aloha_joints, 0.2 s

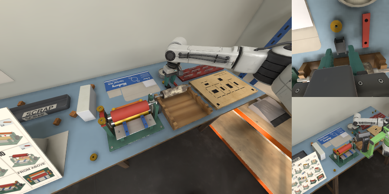R joints 57 85 -99 91 85 -82 37, 888 -182 51, 0 0 -100, -3 -100 0, 36. Torso joints 361. Base. Head -25 50. Camera 512 162 478, 58 -27 -76, -43 -91 0
[0.987, 1.490, -1.720, 1.593, 1.491, -1.425, 0.645, 0.38, 0.361, 0.000, 0.000, 0.000, -0.439, 0.870]

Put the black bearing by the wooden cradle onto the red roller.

[0.984, 1.462, -1.736, 1.580, 1.463, -1.407, 0.642, 0.38, 0.361, 0.000, 0.000, 0.000, -0.439, 0.870]
